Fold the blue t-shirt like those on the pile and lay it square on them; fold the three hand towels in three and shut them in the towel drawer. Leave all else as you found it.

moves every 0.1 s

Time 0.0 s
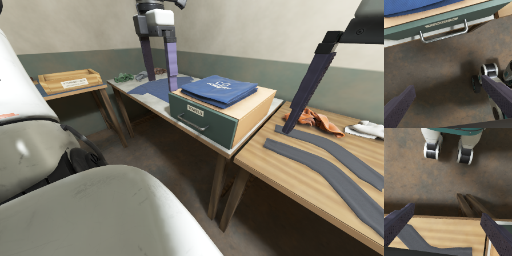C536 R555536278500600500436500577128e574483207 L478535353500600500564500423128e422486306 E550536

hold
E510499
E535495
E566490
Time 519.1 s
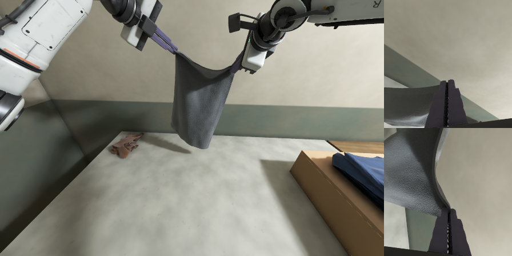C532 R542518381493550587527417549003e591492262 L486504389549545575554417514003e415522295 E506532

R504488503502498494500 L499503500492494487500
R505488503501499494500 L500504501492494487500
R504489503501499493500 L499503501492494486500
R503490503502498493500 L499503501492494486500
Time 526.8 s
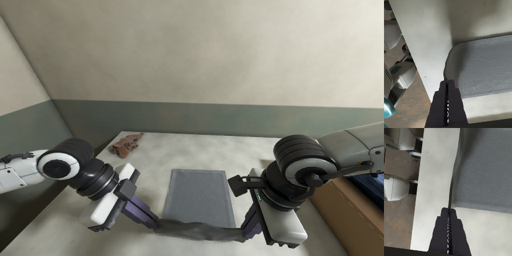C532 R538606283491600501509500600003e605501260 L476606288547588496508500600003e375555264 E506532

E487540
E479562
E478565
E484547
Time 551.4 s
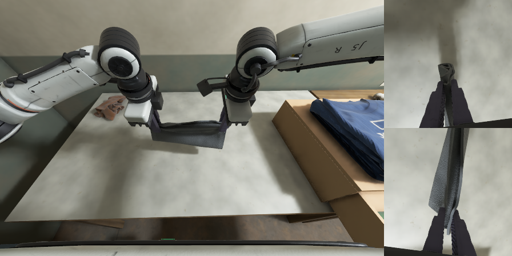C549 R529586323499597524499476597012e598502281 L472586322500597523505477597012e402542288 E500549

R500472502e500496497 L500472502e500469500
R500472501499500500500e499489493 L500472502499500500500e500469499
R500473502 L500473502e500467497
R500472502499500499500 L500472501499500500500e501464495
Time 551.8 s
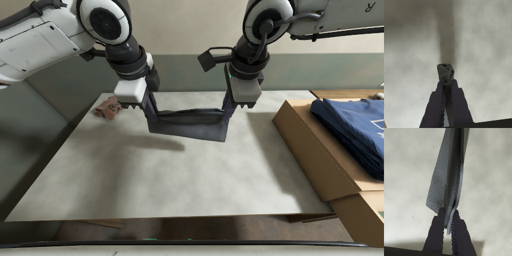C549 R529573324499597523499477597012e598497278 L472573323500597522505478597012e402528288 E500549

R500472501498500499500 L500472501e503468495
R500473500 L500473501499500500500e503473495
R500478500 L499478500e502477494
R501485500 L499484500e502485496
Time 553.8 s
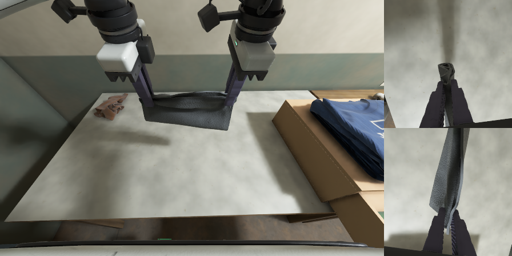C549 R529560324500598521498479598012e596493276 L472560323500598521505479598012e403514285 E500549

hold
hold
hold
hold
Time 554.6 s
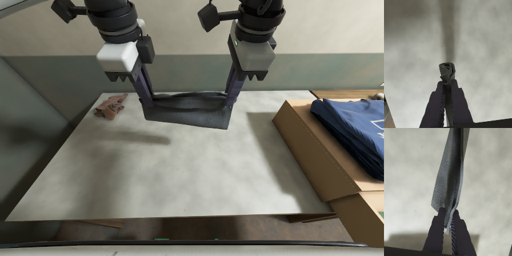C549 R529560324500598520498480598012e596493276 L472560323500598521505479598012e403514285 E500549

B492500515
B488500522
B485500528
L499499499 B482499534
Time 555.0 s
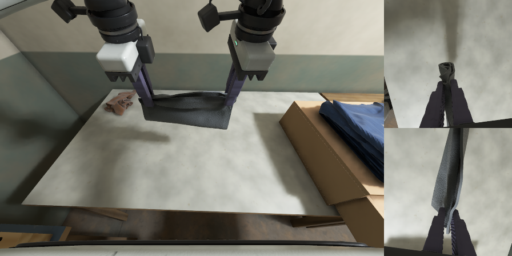C549 R529560324500598520498480598012e595493276 L472560323500598521505479598012e402514283 E500549

B479499540
R500499500500500500495 L499500500 B476499546
R499499499501500500495 B473499552
R499500499501500500495 B470498557
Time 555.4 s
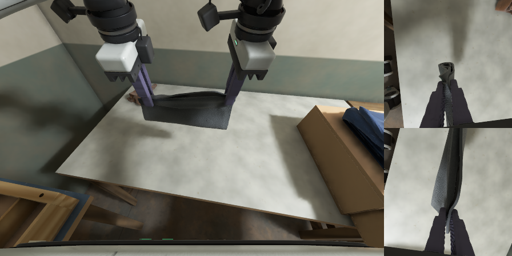C549 R528560324500598521499479598009e596493276 L471560323500598521505479598011e403514285 E500549

L499499499 B468498561
B465498565
B463498569
R500500500500499500500 B462497573
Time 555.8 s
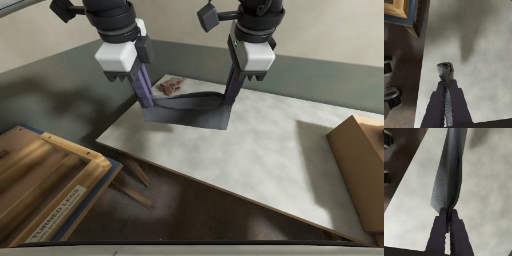C549 R528560324500598521499479598008e596493276 L471560323500598521505479598011e403514285 E500549

B461497576
B459497578
R500499499 B458497580
B457497581
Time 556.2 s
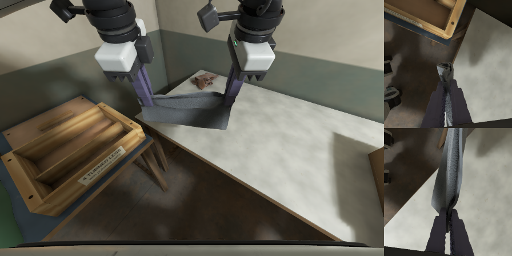C549 R528560324499598521498479598008e596493276 L471560323500598521505479598011e403514285 E500549

B457497582
B457497582
B457497582
B457497581
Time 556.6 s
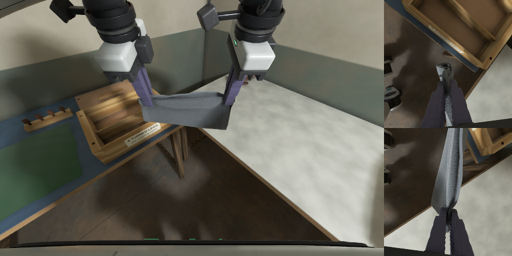C549 R528560324500598521498479598008e596493276 L471560323500598521505479598010e403514285 E500549

B458496580
B459497578
B461497575
B462497572
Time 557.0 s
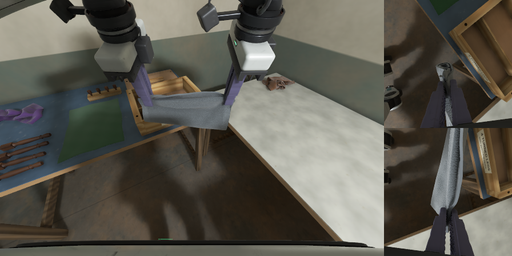C549 R528560324500598521498479598008e596493276 L471560323500598521505479598010e403514285 E500549

L500500500 B464498569
B466498565
B469498560
B471498556
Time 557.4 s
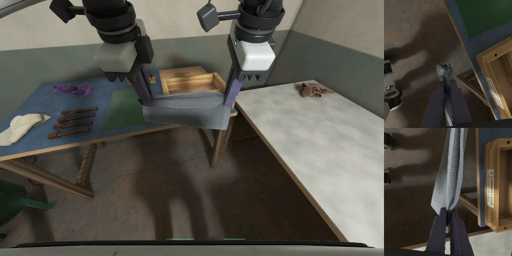C549 R528560324500598521498479598008e596493276 L471560323500598521505479598010e403514285 E500549

B473499551
R501500500 B476499545
L500500500 B480500539
B483500533
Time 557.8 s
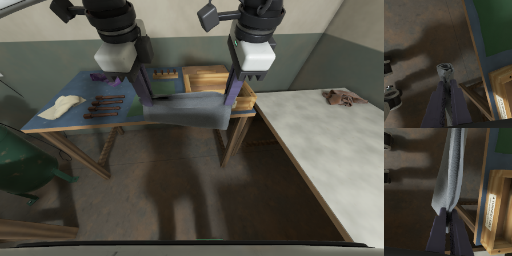C549 R528560324499598521498479598008e596493276 L471560323500598521505479598010e403514285 E500549

R501501501 B486500527
B489499521
L501500501 B492500514
R502500500 L502500501499500500500 B496500507
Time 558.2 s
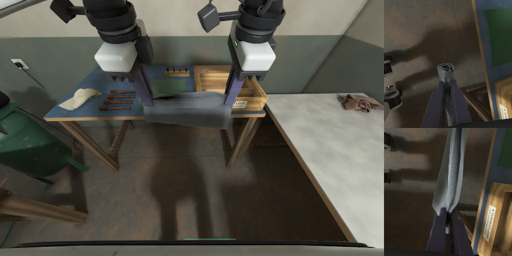C549 R528560324499598521498479598008e596493276 L471560323500598521505479598010e403514285 E500549

B497500502
B491500500
B480500499
B470500499
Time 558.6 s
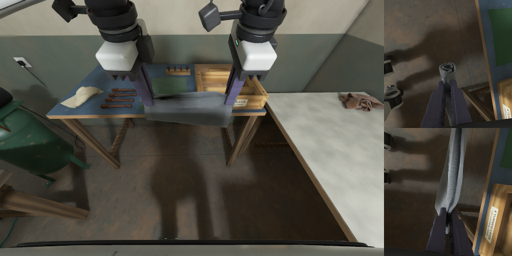C549 R529560324499598520498480598008e597493275 L472560323500598520506480598010e403514284 E500549

B460500500
B452500500
B446500499
B441500499
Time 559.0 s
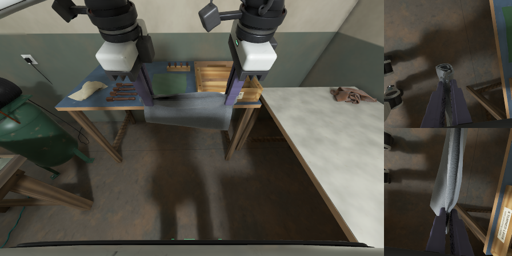C549 R529560324499598521498479598008e597493276 L472560323500598520506480598010e403514285 E500549

B437500499
B434500499
B434500499
B436500499
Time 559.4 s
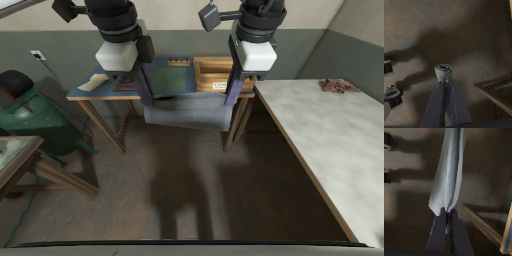C549 R529560324499598521498479598008e597493276 L472560323500598521506479598010e403514285 E500549

B438500499
B442500499
B448500499
B456500500
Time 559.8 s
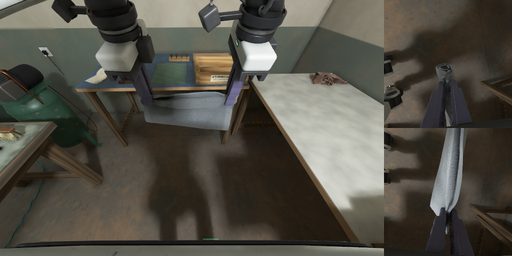C549 R529560324499598521498479598008e597494276 L472560323500598521506479598010e403514286 E500549

B464500500
B473500499
B483500499
B493500500
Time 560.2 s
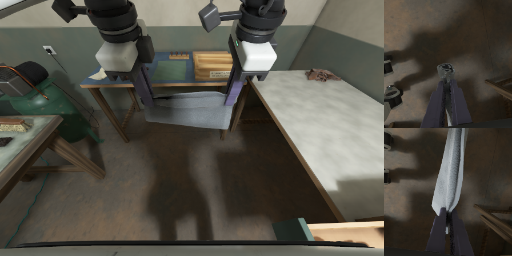C549 R529559324499598521498479598008e597494276 L472560323500598521506479598010e403514285 E500549

B499500497
B501500492
B500500485
B499500478
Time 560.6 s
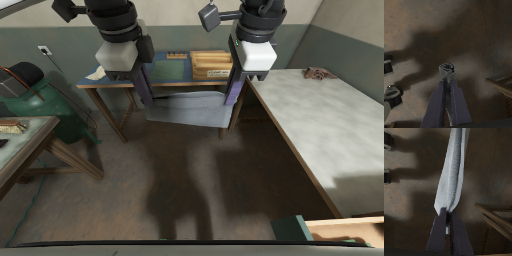C549 R529560324499598521498479598008e597493275 L472560323500598520506480598010e404514286 E500549

B499500471
R501500500 B500500465
B500500459
R501500500500501500500 B500500454
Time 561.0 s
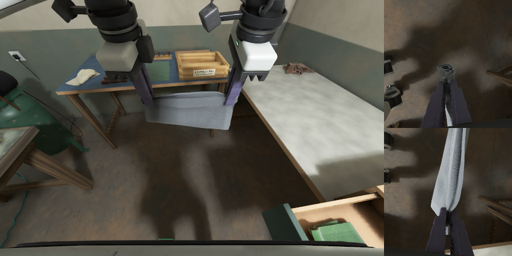C549 R529560324499598521498479598008e597493276 L472560323500598520505480598010e404514285 E500549

L501500500 B500500448
R501500500 B500500443
B500500438
B500500434
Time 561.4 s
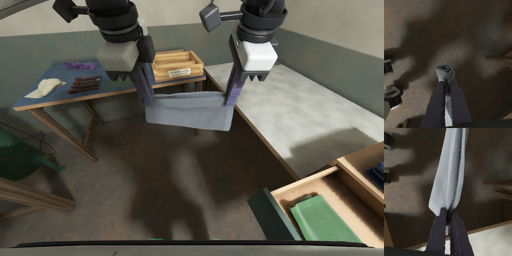C549 R529560324499598521499479598008e597494276 L472560323500598520505480598010e404514285 E500549

B500500431
B500500427
B500500424
B500500422
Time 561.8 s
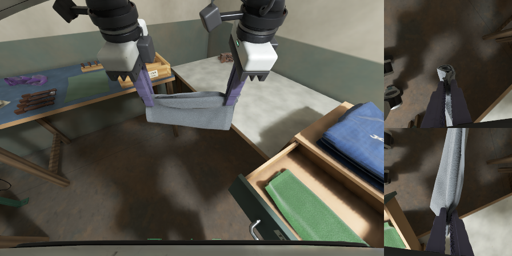C549 R529560324499598521499479598008e597494276 L472560323500598520505480598010e404514285 E500549

B500500420
B500500419
B500500418
B500500417
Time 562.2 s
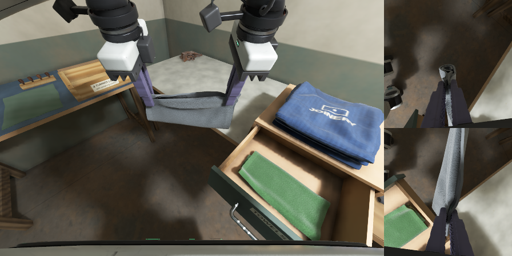C549 R529560324499598521499479598008e597494276 L472560323500598520505480598010e404514285 E500549

R501500499500501499500 B500500417
B500500419
B500500420
B500500422
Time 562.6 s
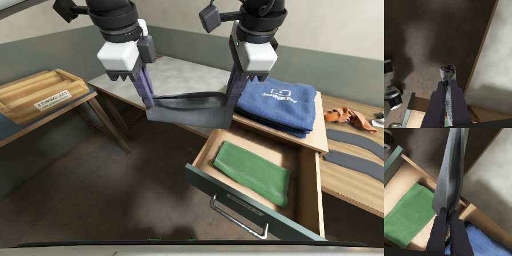C549 R529560324500598521499479598008e597493276 L472560323500598520505480598010e404514285 E500549

B500500424
B500500427
B500500431
B500500435
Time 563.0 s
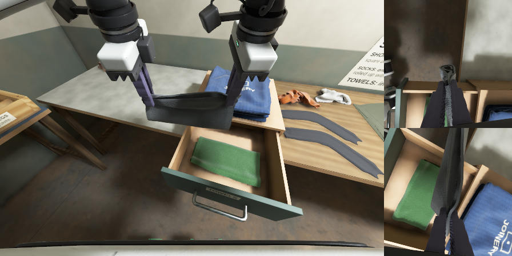C549 R529560324500598521499479598008e597493276 L472560323500598520505480598010e404514285 E500549

B500500439
B500500443
R499499501 B500500448
B500500454
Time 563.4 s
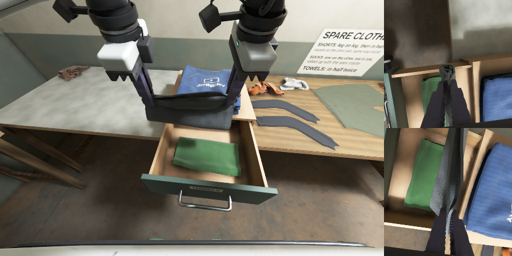C549 R529560324500598521499479598008e596493276 L472560323500598520505480598010e404514285 E500549

R499500500 B500500460
B500500466
B500500472
L499500500 B500500478
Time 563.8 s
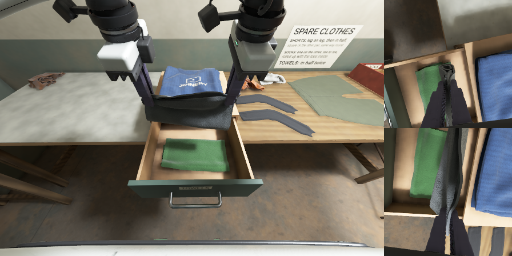C549 R529560324500598521499479598008e596493276 L472560323500598520505480598010e404514285 E500549

B500500485
R499500500500500500500 B500500492
hold
hold
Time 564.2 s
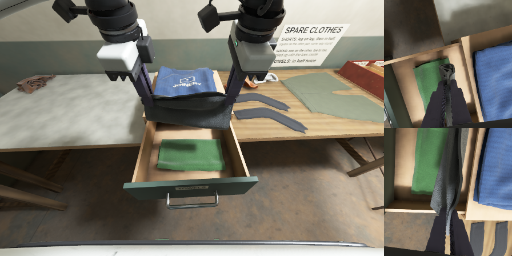C549 R529560324500598521499479598008e596493276 L472560323500598520505480598010e403514285 E500549

hold
hold
hold
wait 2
R500504504 L500504503
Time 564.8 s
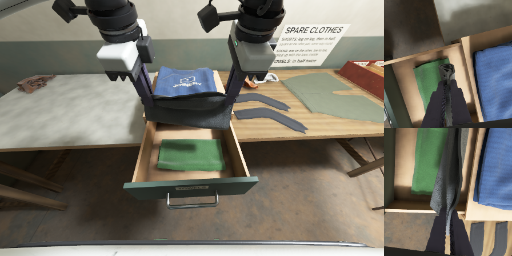C549 R529560324500598521499479598008e596493276 L472560323500598520505480598010e403514285 E500549

R500508508501500500500 L500508507501500500500
R500514512502500500500 L500513511502500500500
R501517515503500501500 L500517513503501501500
R501519516503499501500 L500519514504501501500
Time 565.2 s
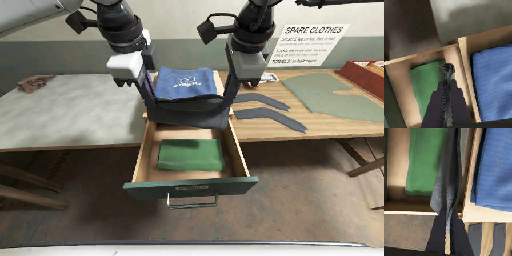C549 R529565329500597523498477597008e596496278 L472565327500597523505477597010e404517286 E500549

R500519515503499500500 L501520513504500500500
R500520514504500500500 L500520513503500500500
R500520513504500500500 L499520512503501500500
R500521512504500501500 L500520511504501500500
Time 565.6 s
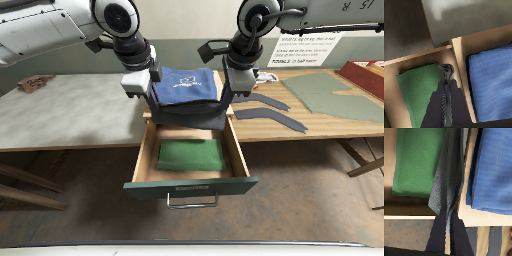C549 R529574335500596528497472596008e595500281 L472574333499596527506473596010e403521288 E500549

R499521512505500501500 L500520511505500500500
R500521511506500500500 L499521511506500500500
R500521510506500500500e498505503 L499522511506500500500e496508501
R500522509506500500500e499505503 L500522509506500500500
